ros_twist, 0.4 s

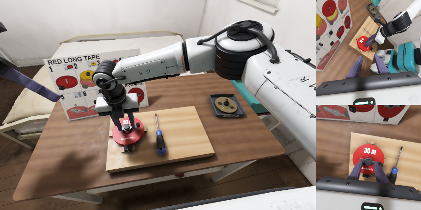R 438 80 876, 0 0 -100, 2 -100 0, 42. L 469 273 1050, -23 -66 -71, -62 -46 63, 46. Base. Head -8 50. Camera 146 -11 1344, 64 -9 -77, -14 -99 0

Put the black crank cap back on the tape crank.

right_twist: {linear: {x: -0.005, y: -0.044, z: 0.114}, angular: {x: 0.00, y: 0.00, z: 0.00}}
right_gripper: {position: 0.042}
left_twist: {linear: {x: 0.000, y: 0.000, z: 0.000}, angular: {x: 0.00, y: 0.00, z: 0.00}}
left_gripper: {position: 0.046}
cmd_vel: {linear: {x: 0.000, y: 0.000}, angular: {z: 0.000}}
head: {pan: 0.00, tilt: 0.00}
